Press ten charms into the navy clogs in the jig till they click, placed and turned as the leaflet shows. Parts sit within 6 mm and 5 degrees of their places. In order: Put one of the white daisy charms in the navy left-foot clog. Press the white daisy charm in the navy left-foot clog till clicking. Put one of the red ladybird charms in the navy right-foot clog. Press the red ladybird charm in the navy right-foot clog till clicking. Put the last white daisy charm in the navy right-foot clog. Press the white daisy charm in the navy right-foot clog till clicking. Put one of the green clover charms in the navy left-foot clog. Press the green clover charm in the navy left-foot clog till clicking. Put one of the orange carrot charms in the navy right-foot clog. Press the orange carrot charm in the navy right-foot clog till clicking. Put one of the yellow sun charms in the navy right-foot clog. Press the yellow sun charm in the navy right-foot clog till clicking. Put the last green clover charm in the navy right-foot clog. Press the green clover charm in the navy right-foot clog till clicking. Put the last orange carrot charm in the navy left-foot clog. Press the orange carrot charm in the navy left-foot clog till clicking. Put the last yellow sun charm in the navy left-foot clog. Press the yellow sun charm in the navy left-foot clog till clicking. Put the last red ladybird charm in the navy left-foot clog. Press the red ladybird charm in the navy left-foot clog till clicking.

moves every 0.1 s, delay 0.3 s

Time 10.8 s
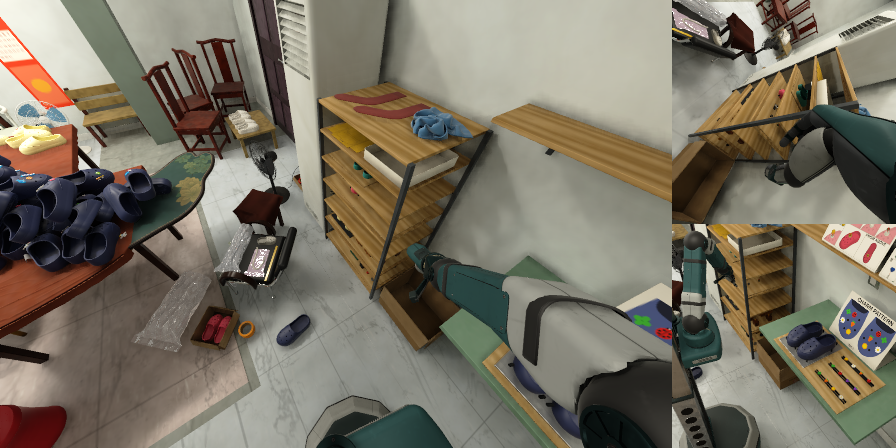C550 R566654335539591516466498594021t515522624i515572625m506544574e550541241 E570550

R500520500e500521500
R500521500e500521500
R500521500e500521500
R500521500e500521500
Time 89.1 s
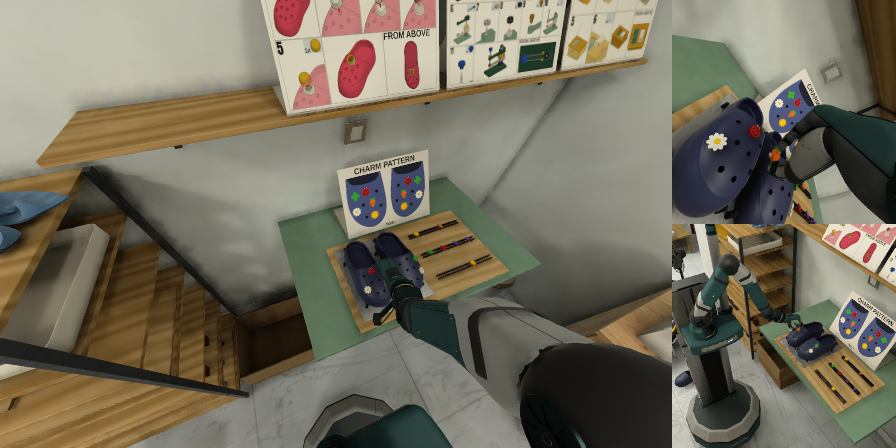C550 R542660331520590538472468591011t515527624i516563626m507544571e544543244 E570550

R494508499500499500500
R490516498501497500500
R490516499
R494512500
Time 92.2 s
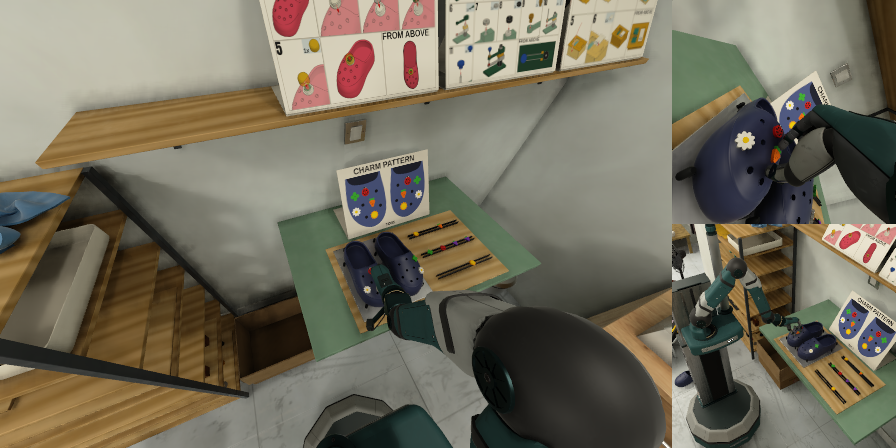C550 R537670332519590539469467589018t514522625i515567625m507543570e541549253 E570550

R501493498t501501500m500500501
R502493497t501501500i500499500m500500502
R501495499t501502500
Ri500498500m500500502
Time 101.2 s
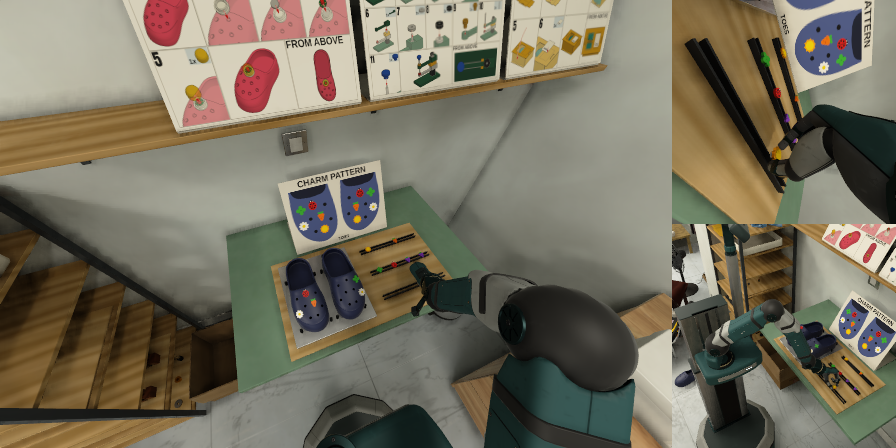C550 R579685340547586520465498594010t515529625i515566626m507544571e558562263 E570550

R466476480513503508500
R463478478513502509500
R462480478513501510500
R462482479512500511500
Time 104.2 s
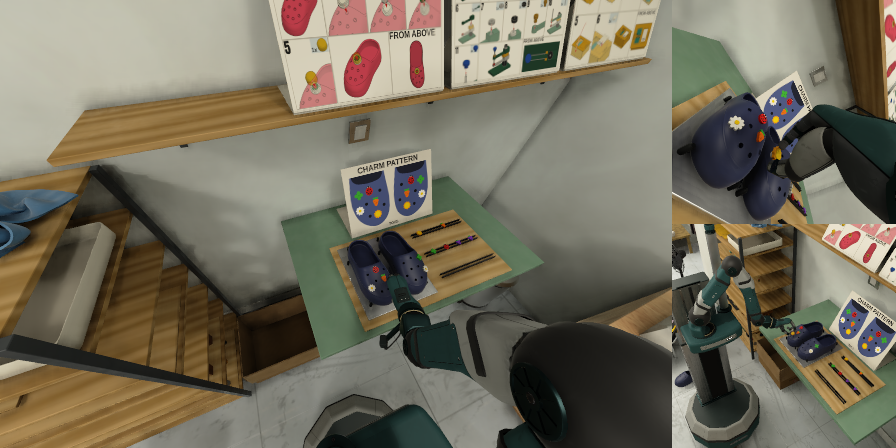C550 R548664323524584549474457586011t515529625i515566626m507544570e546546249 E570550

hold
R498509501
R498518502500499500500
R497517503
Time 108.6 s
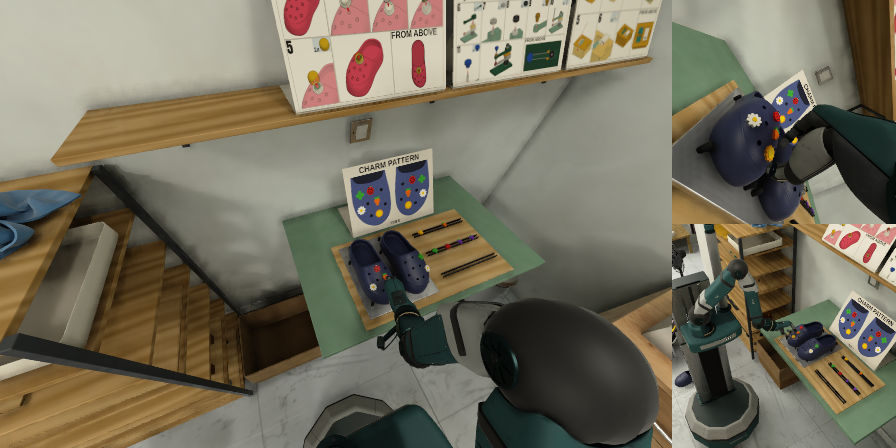C550 R546671324523584549474457586017t515525625i515570626m506543573e545552255 E570550

R502503492500500500500
R503506485500501500500
R502506489
R501504496
R500503500
R500504501
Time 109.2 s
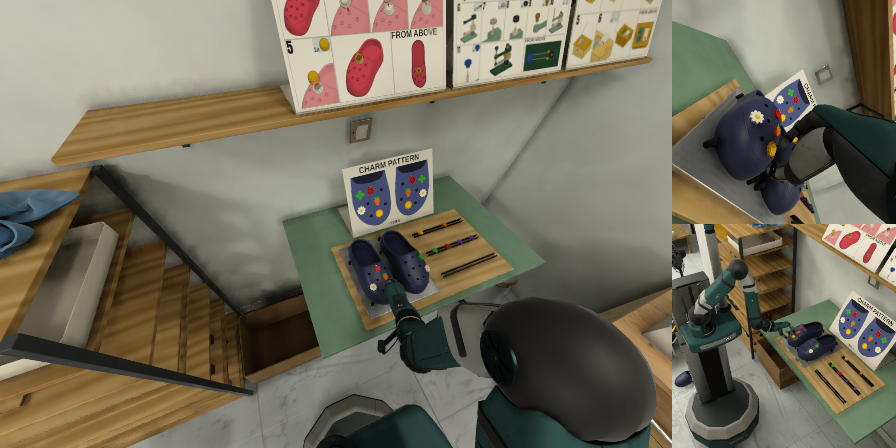C550 R547672320523584549475457587017t515525625i515570626m506543574e545552256 E570550

R499509501
R498513501500499500500
R498513501
R499510502i501497500
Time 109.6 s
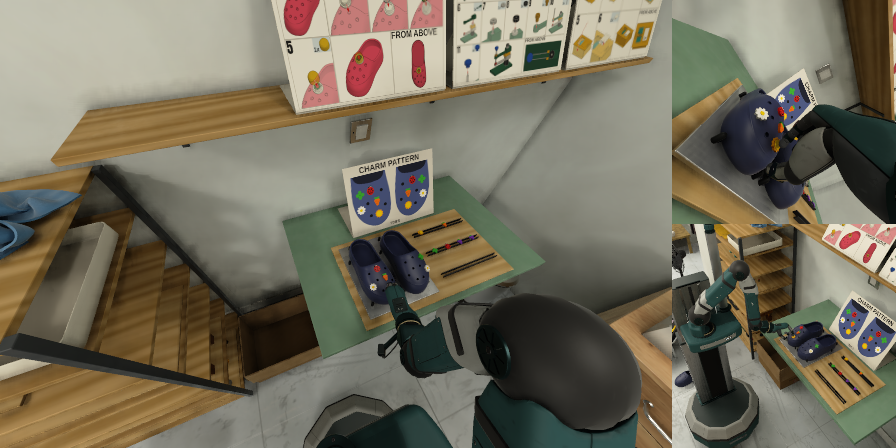C550 R547674320523584549475457587017t515525625i515570626m506543574e545554257 E570550

R500499502497500500500
R500488502496500500500i502495500
R494478504495499501500
R485474506494497502500i500499500
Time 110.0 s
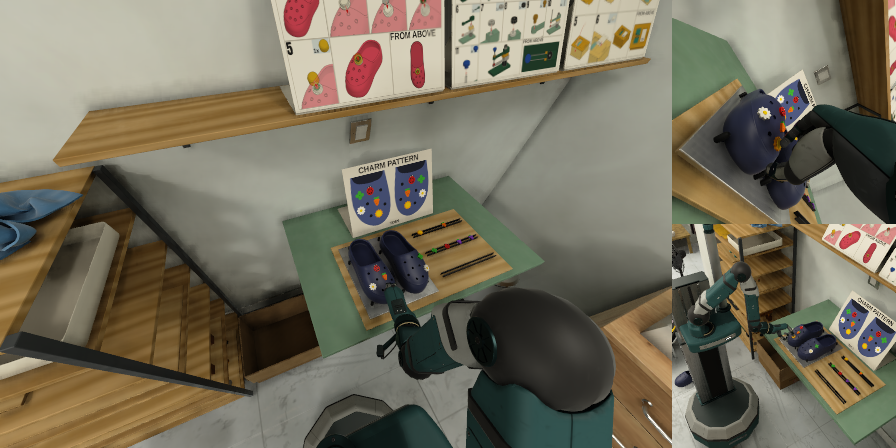C550 R547676320523583551475454585018t515525625i514572625m506543574e545556260 E570550

R473476512490496503500i499501500
R465479518487495505500
R460482519486495505500
R458484519485495504500
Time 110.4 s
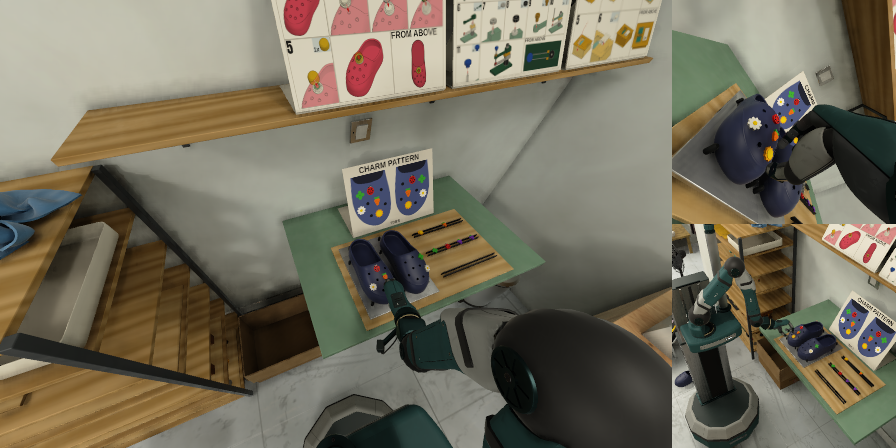C550 R544668321521586546474460588016t515525625i516568625m506543574e544548251 E570550

R457486520485496504500
R456488520485497504500
R457491519486497503500
R460494518487497502500
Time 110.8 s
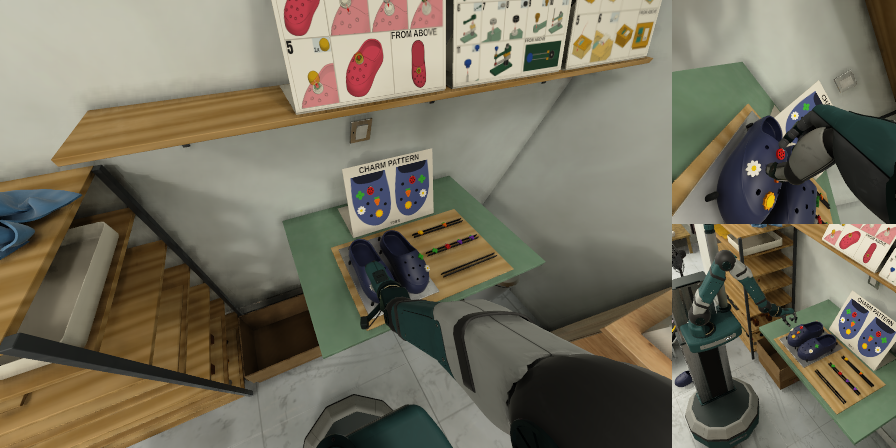C550 R528661328513595529469476592016t515525625i515569626m506543574e539542242 E570550

R467499514491497501500
R476502509495498501500
R487502504
hold
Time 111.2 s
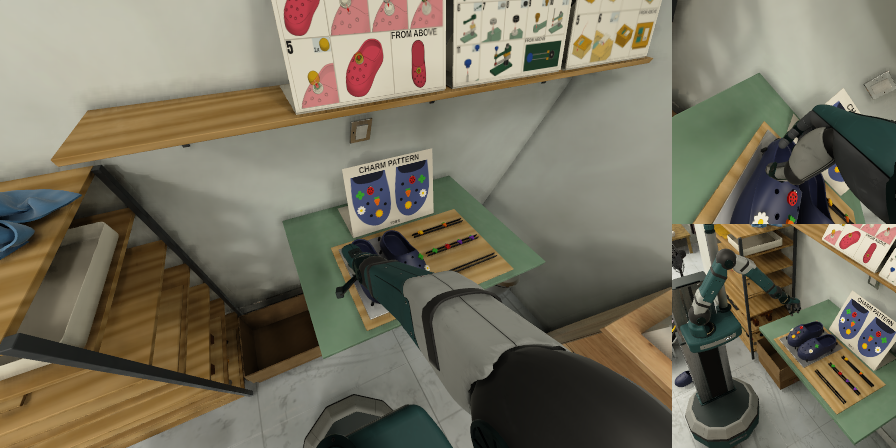C550 R511657336508599509466494594016t515525625i515569626m506543574e533544244 E570550

hold
hold
hold
hold
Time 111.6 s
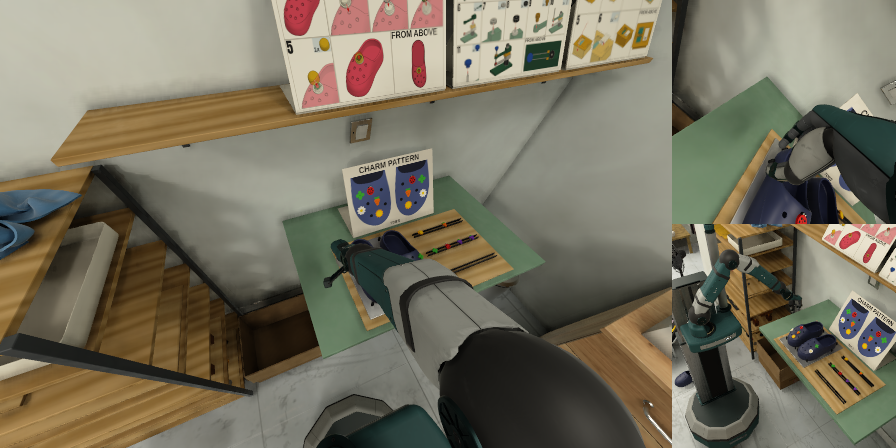C550 R504658338507600504464498593016t515525625i515569626m506543574e531546247 E570550

B505500500
B514500500
B524500500
R502500500 B533500500
B542500500
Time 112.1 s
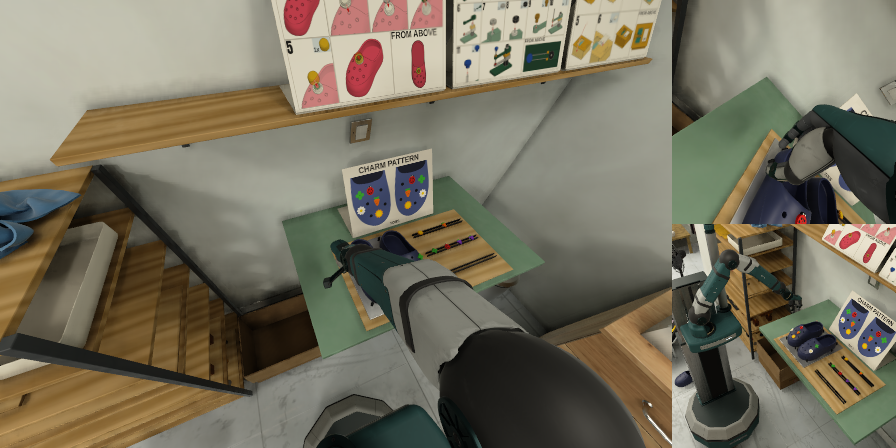C550 R505657338508600505464498593016t515525625i515569626m506543574e531546247 E570550

B550500500
B556500500
B562500500
B566500500
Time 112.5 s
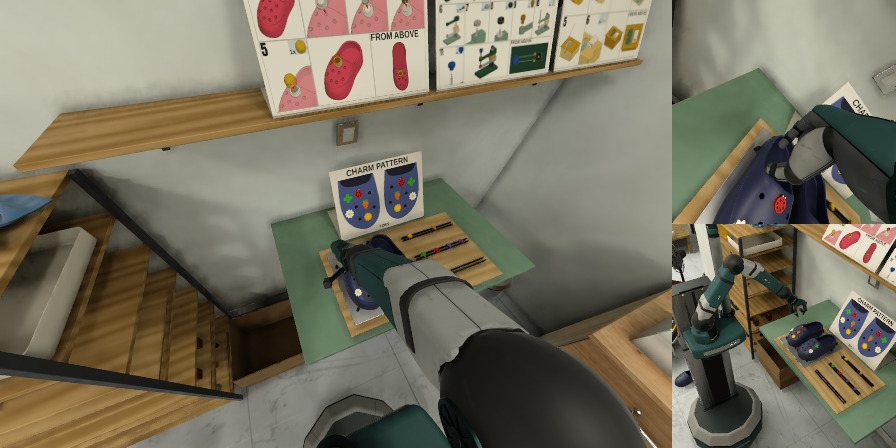C550 R505657338507600505464498593016t515525625i515569626m506543574e529546246 E570550

B569500500
B570500500
B570500501
B568500501
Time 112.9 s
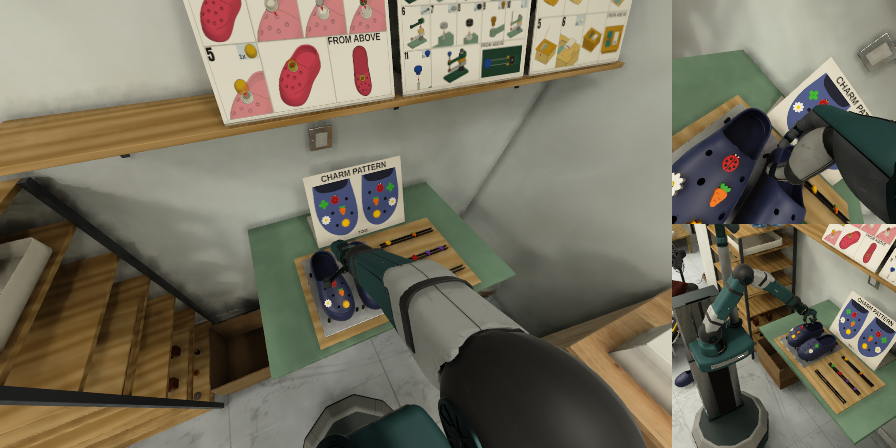C550 R504658338507600505464498593016t515525625i515569626m506543574e527546245 E570550

B564500500
B560500500
B554500500
B547500500
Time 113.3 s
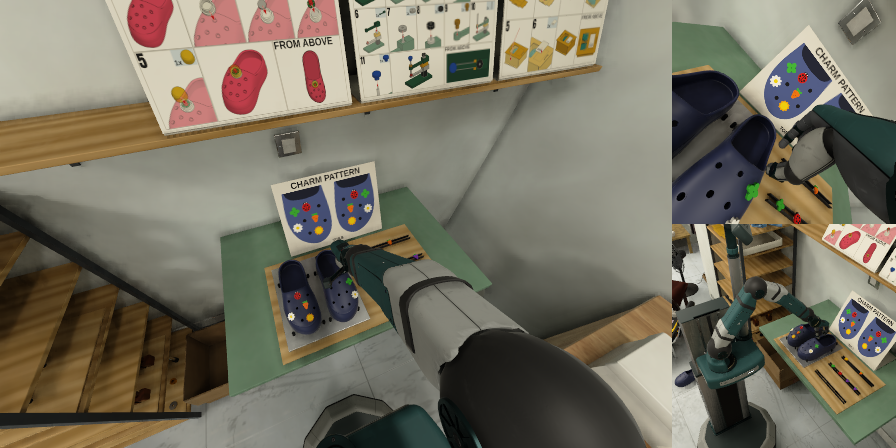C550 R504658338507600505464498593016t515525625i515569626m506543574e527546245 E570550

B539500500
B531500500
B521500500
B510500500
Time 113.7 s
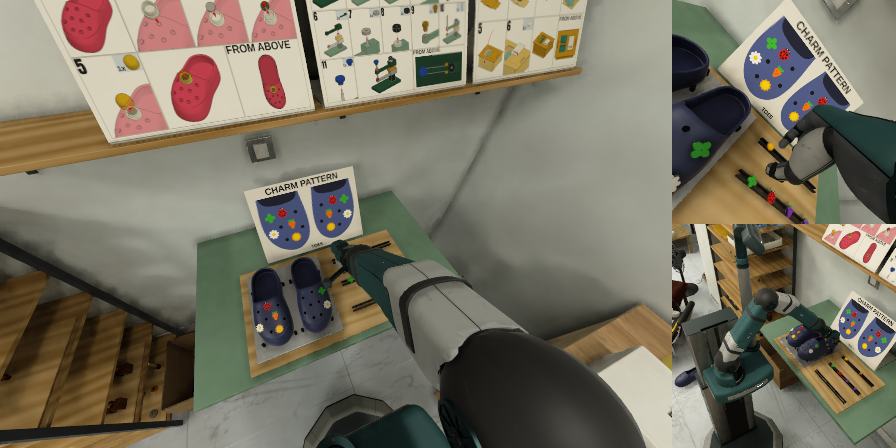C550 R504658338507600505464498593016t515525625i515569626m506543574e528546246 E570550

hold
hold
hold
hold
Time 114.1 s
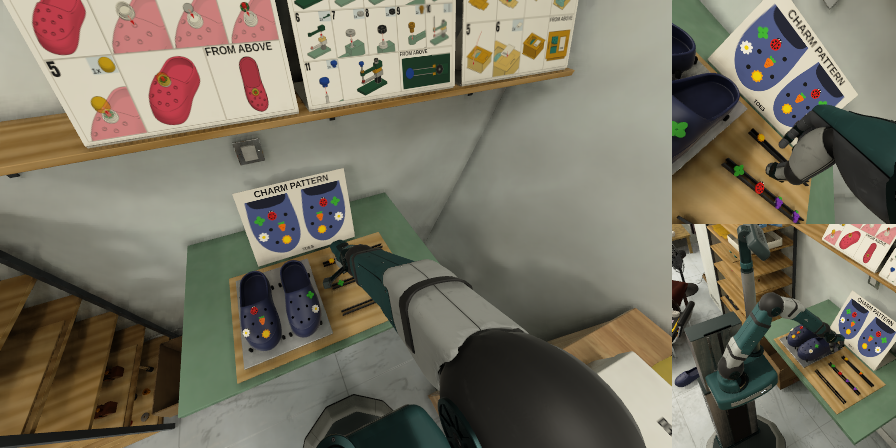C550 R504658338507600505464498593016t515525625i515569626m506543574e530546247 E570550

hold
hold
R500514500t500497500i500503500
R501530500
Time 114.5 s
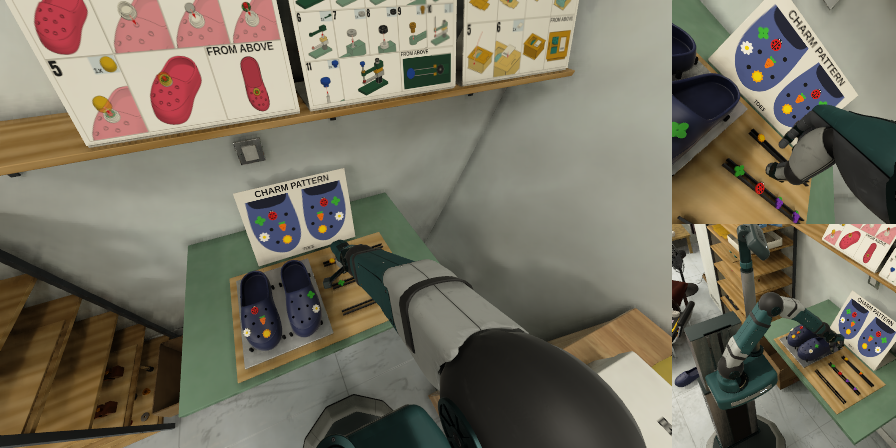C550 R504658338507600505464498593016t515525625i515569626m506543574e530546247 E570550

R501544500
R501551500
R501549500
R501541500
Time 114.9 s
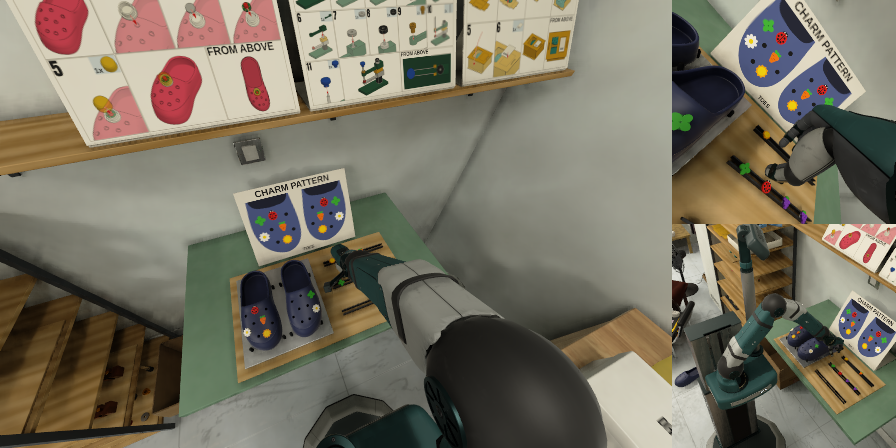C550 R504666338507600505465498593020t515522625i515571626m506543574e530549250 E570550

R500529500
R500518500
R500510499
R501505499
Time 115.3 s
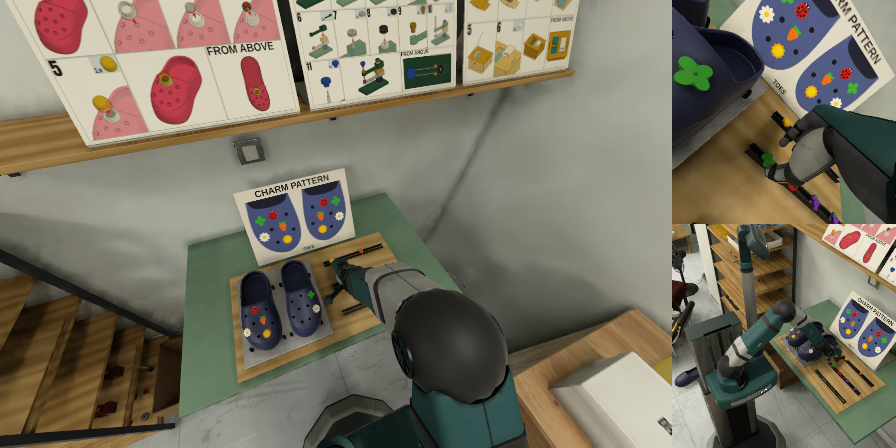C550 R505685338508600504465499594021t515522625i515572626m506543574e527559261 E570550

hold
R500500500
hold
hold
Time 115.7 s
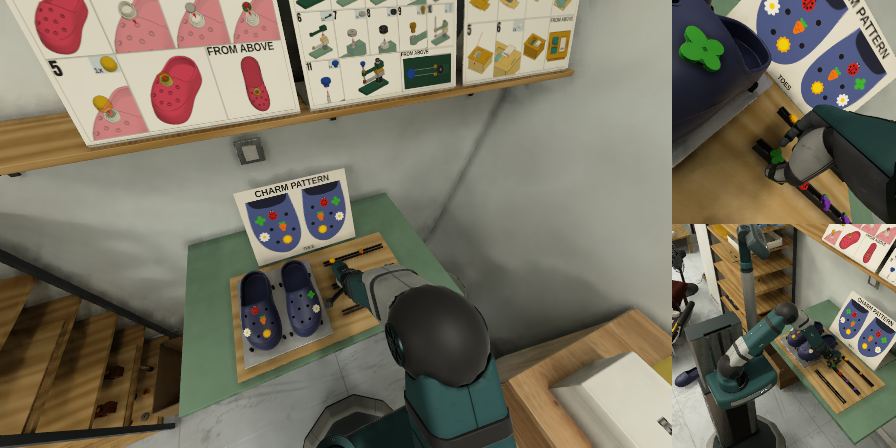C550 R505689338508600505465498594021t515522625i515572626m506543574e527563263 E570550

hold
Rt500507500i500494500
hold
Rt500506500i500494500
Rt500506500i500494500
Rt500500499i500494500
Rt500502499i500497499
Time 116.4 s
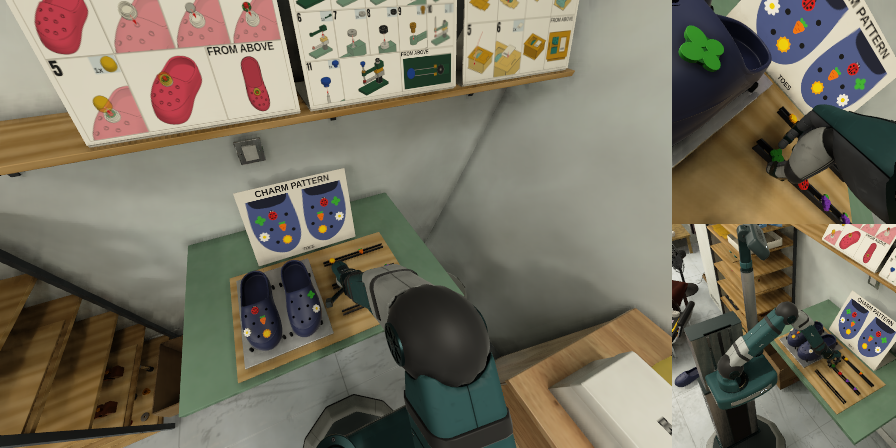C550 R505689338507600505465498593013t515528625i515567626m506543574e526563263 E570550

Rt500504499i500497499m500500498
hold
R500498500t500504499m500500497
R500495500
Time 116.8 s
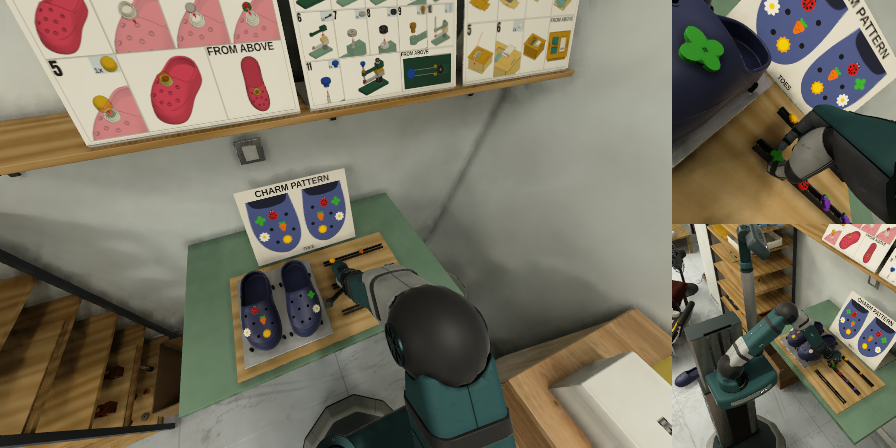C550 R505689338507600505465498593011t515527625i515564626m506543574e526563263 E570550

R500491500
R500487499
R504482500501500499500
R511478500503500499500
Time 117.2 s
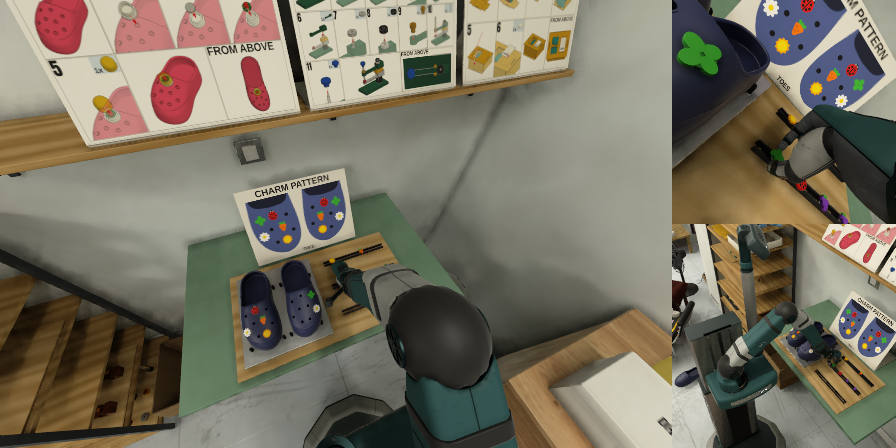C550 R505688338507600505465498593011t515528624i515564626m506543571e527563263 E570550

R521476500505499497500
R531475501508498495500
R537475502511498494500
R540476501511498493500
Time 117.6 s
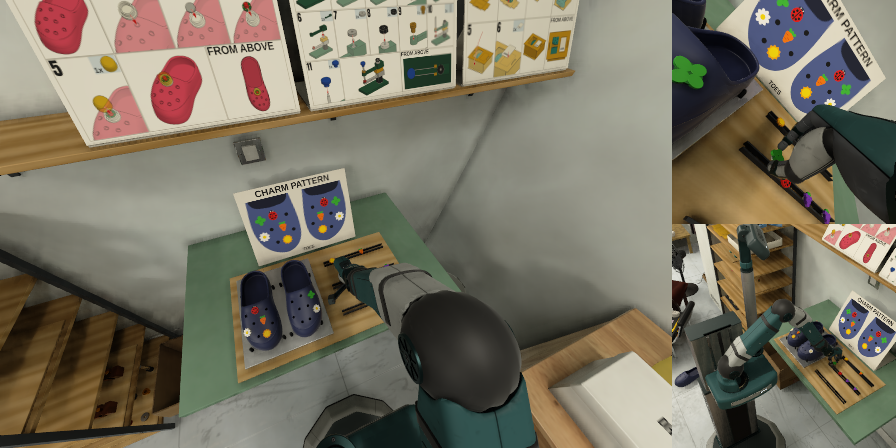C550 R508680338509599508464496593011t515528624i515564626m506543571e528558259 E570550

R541478501511499492500
R541480502511499492500
R542481502510500491500
R542483502510500491500
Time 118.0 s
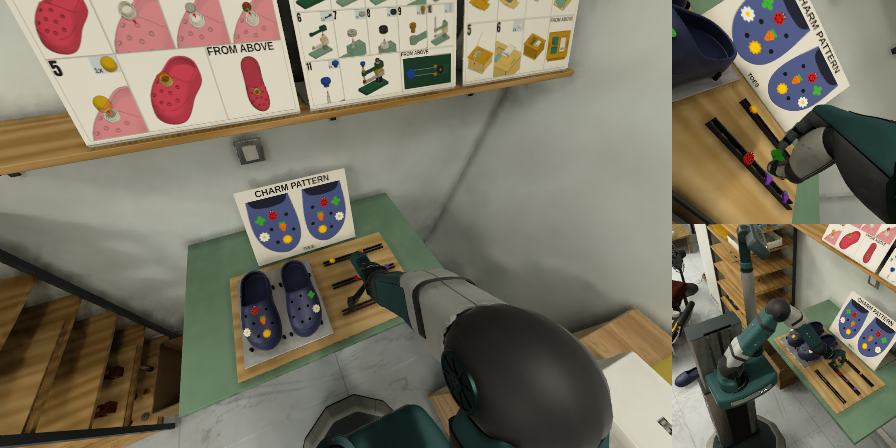C550 R523669340517596523461485591011t515528624i515564626m506543571e535551253 E570550

R538485502508501492500
R531490501505502494500
R521494501503502497500
hold
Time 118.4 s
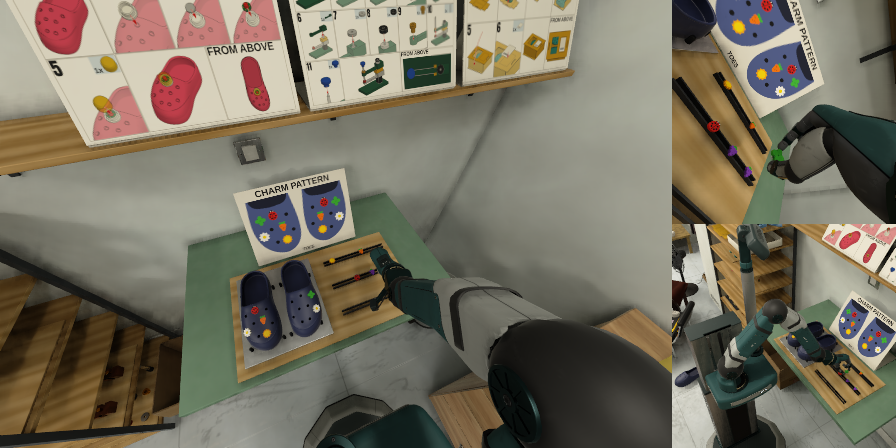C550 R540661341529588537458477588011t515528624i515564626m506543571e541547249 E570550

hold
R501500500
hold
R501500500 B498500500
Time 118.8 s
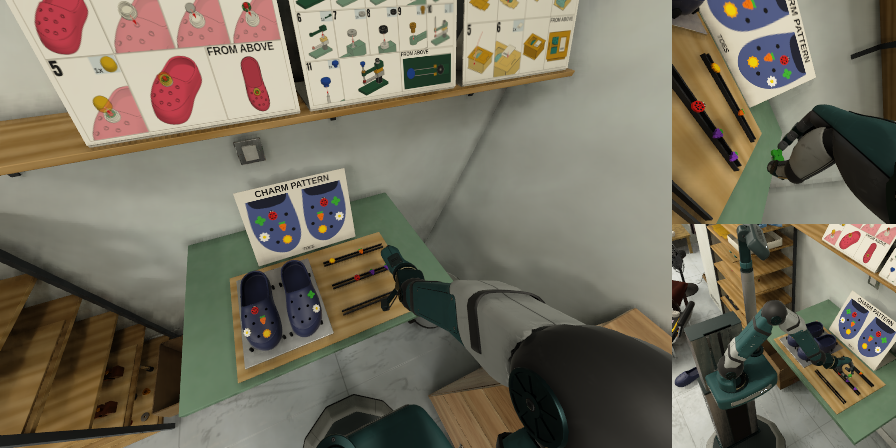C550 R547659341533586540459475588011t515528624i515564626m506543571e544546248 E570550

B493500500
B484500500
B475500500
B467500500
B460500500
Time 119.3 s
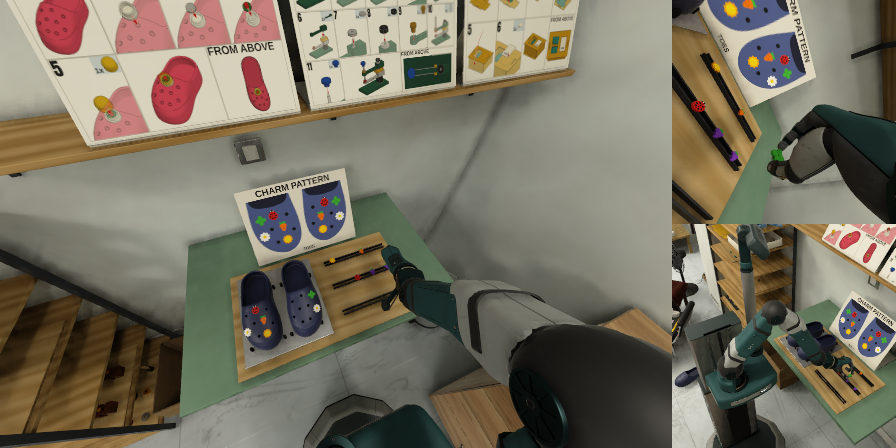C550 R547659341533586539459475588011t515528624i515564626m506543571e544546248 E570550

B452500500
B446500500
B441500501
B436500501
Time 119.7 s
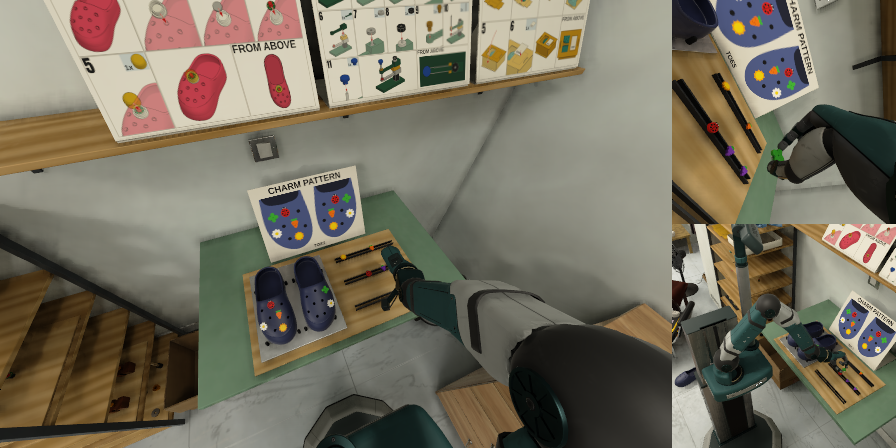C550 R547659342533586539459475588011t515528624i515564626m506543571e544546248 E570550

B432500500
B430500500
B429500500
B428500500
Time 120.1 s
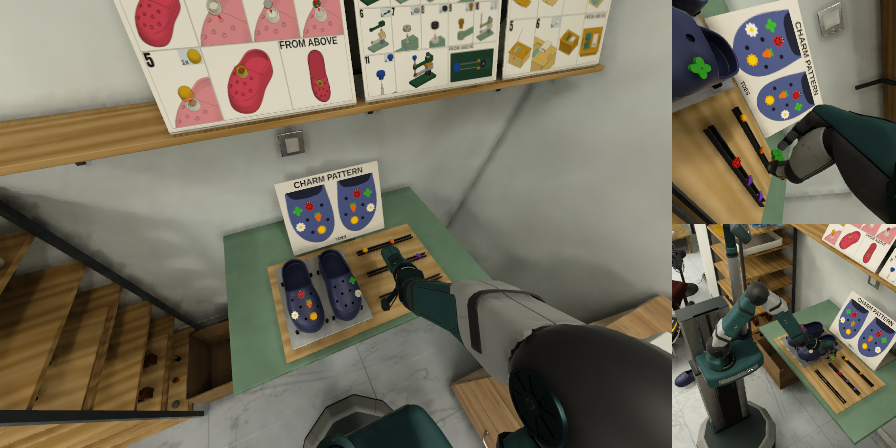C550 R547659342533586539459475588011t515528624i515564626m506543571e544546248 E570550

B429500500
B430500500
B433500501
B437500501
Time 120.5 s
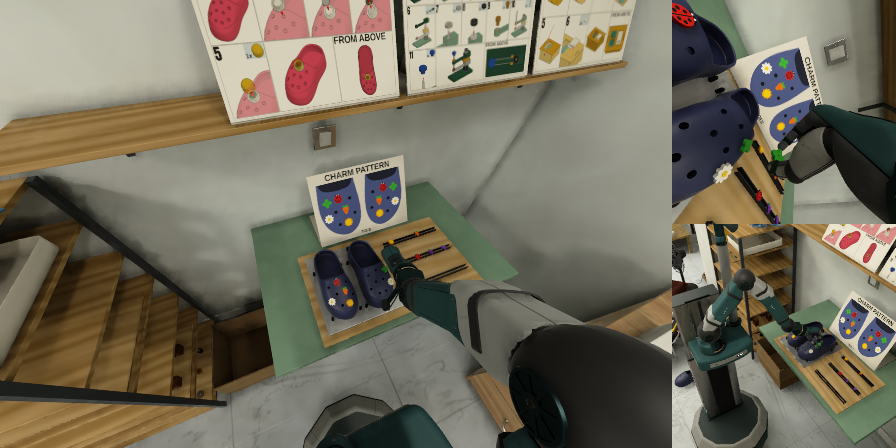C550 R548659342533586540459475588011t515528624i515564626m506543571e544546248 E570550

B442500500
B447500500
B453500500
B461500500
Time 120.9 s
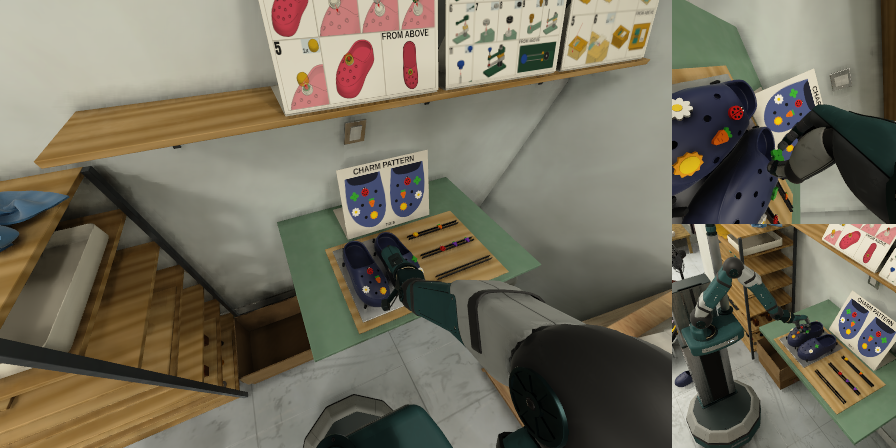C550 R548659342533586540459475588011t515528624i515564626m506543571e545546248 E570550

B468500500
B476500500
B485500500
B494500500
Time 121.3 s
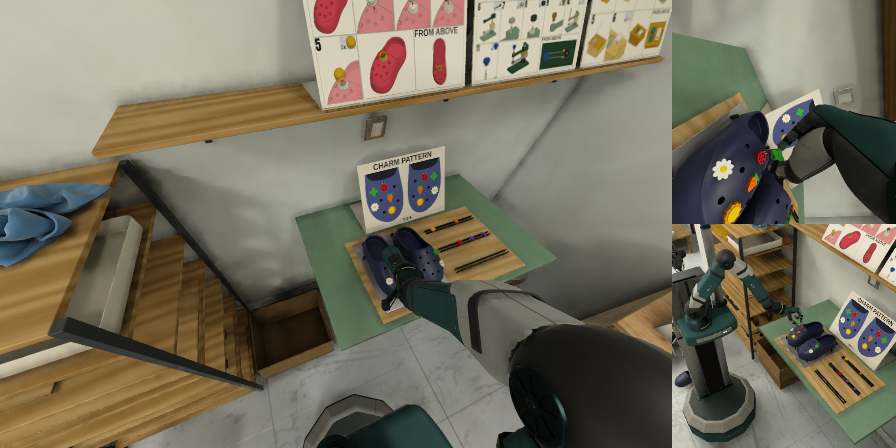C550 R548659342533586540459475588011t515528624i515564626m506543571e545546248 E570550

hold
hold
hold
hold
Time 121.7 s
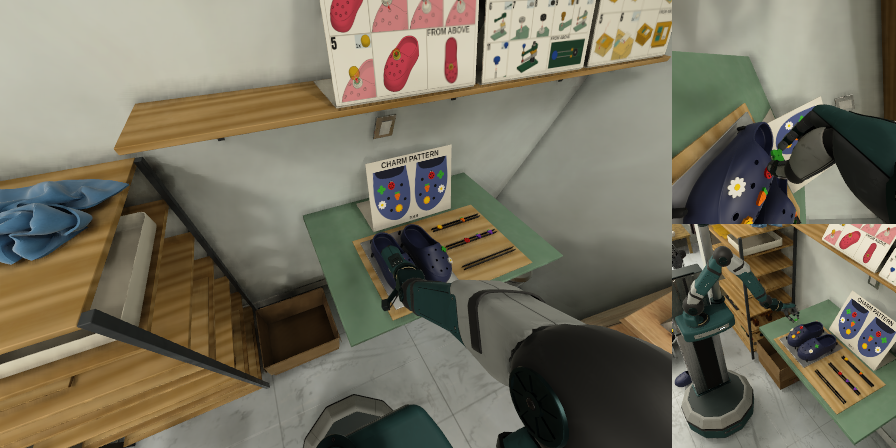C550 R548659342533586540459475588011t515528624i515564626m506543571e545546248 E570550

hold
R502511502
R502520504
R502519505500501500500
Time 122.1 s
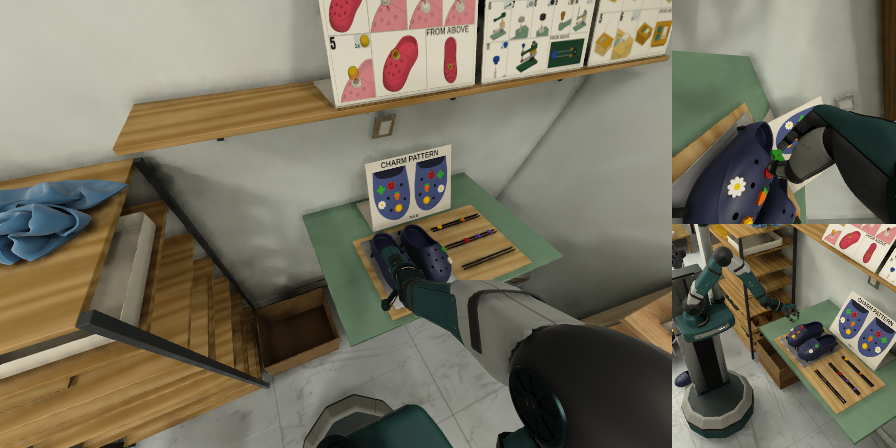C550 R548659342533586540459475588011t515528624i515564626m506543571e544546248 E570550

R502512504
R502506501
R501503500
hold
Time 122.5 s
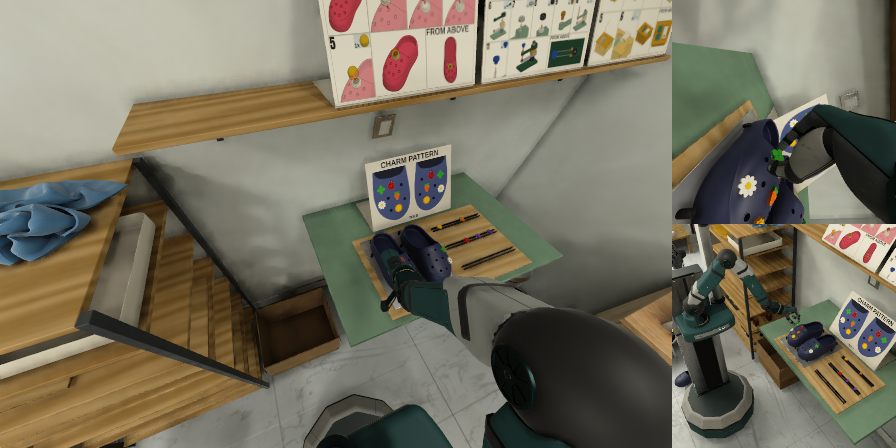C550 R548665343533586539460475588011t515528624i515564626m506543571e545549252 E570550

hold
R500500500
hold
hold
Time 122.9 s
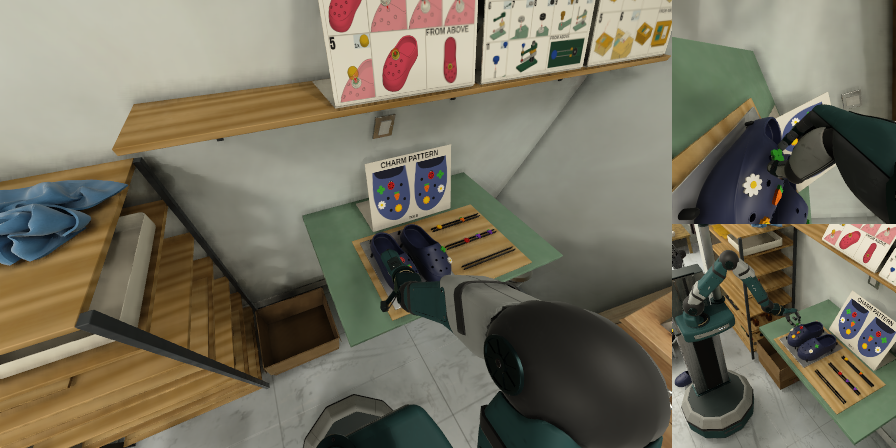C550 R549667344533586539460475588011t515528624i515564626m506543571e545551254 E570550

hold
R500501500
R500502501
R501503501
R501503501
R501503501
R501503501
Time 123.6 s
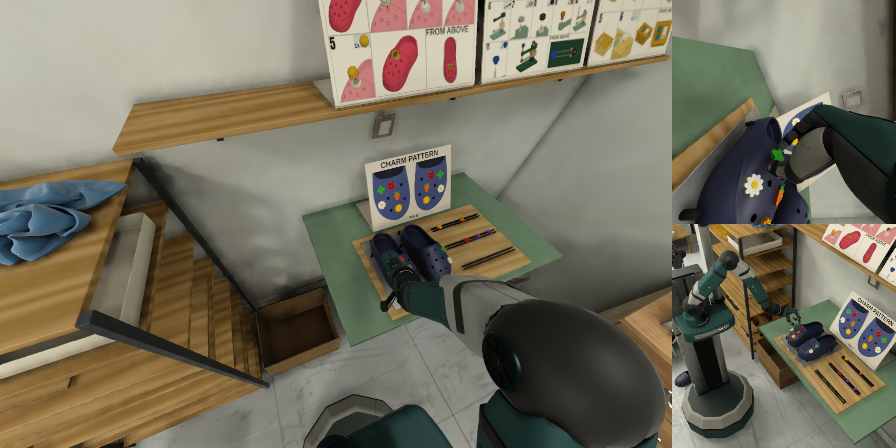C550 R549668344533586539460475588011t515528624i515564626m506543571e545551255 E570550

R501502501
hold
hold
Rt500502500
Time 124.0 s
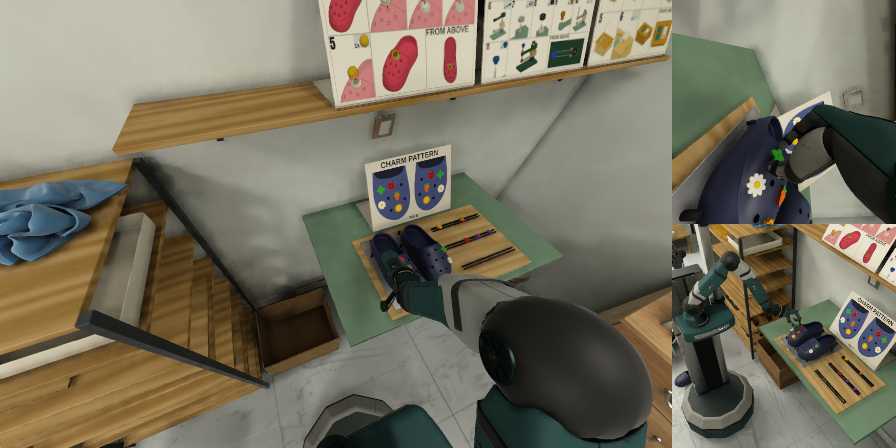C550 R549669344533586539460475588011t515528624i515564626m506543571e545552256 E570550

Rt500501500i500499500
Rt500499500i500501500
Rt500497500i500503500
Rt500496500i500504500
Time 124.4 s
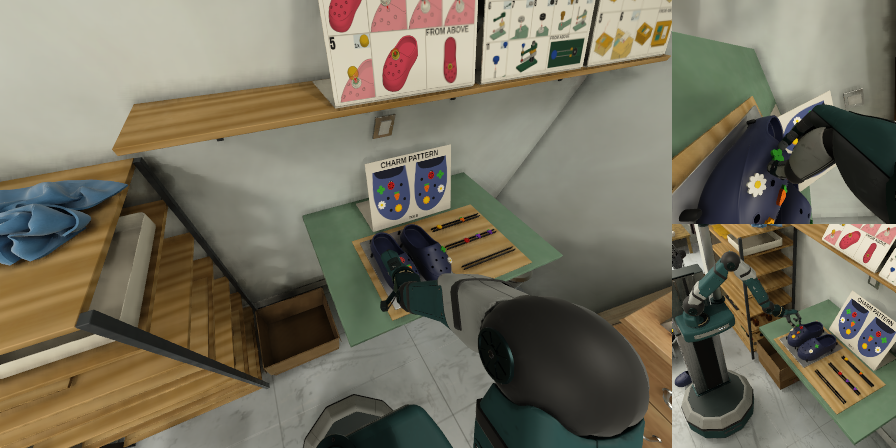C550 R549669344534586539460475588011t515528624i515564626m506543571e545553256 E570550

Ri500504500
hold
Rt501500500m500500501
Rm500500502
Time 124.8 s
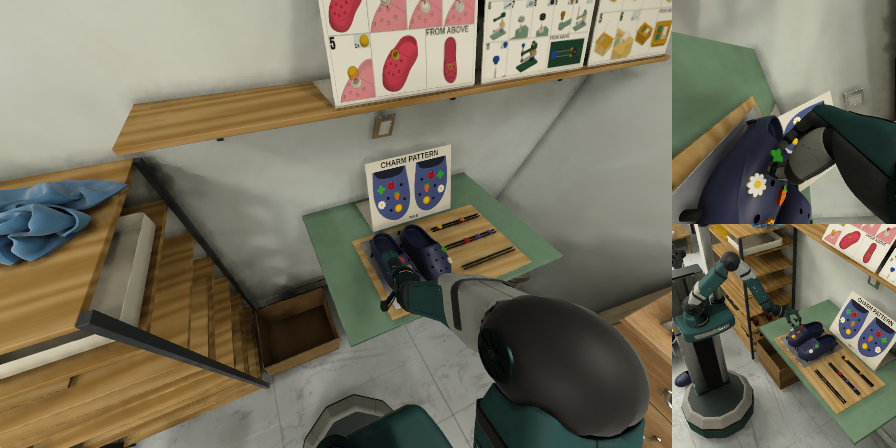C550 R549669344534586539460475588015t515526625i515567626m506543571e545553256 E570550

R499499499t500501500m500500502
R499497498m500500502
R498494497
R498492497
hold
